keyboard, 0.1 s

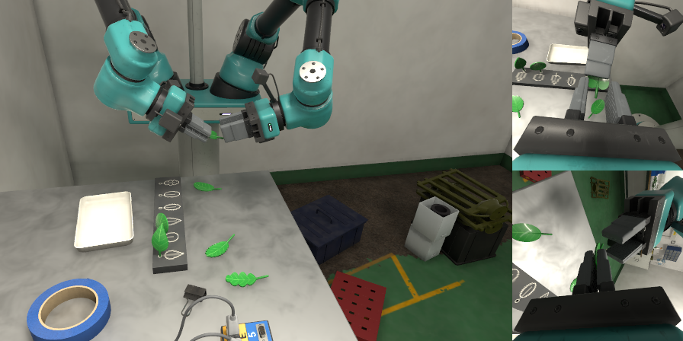R -94 343 733, 83 55 8, 54 -84 6, 4. L -45 337 742, -95 29 -13, -14 -1 99, 28. Camera 504, 3 51 86, 100 -5 0

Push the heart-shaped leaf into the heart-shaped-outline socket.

R> a8 f3 s8 k1 q1 j6 x4 L> d8 f5 s10 i1 q3 l2
